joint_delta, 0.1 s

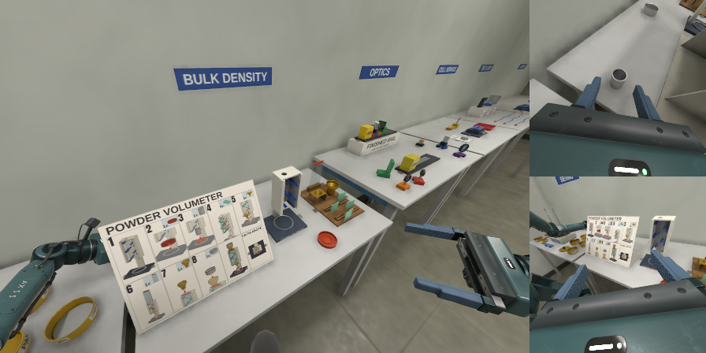R joints -30 42 42 124 -53 72 -69, 323 -289 302, 43 89 -17, 90 -42 10, 110. L joints 15 44 1 58 -81 61 -80, 533 470 58, 67 -50 -54, -60 -80 0, 58. Torso joints 378. Base. Camera 118 0 607, 84 0 -54, 0 -100 0

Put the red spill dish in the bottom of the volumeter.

L503498497499497498502500
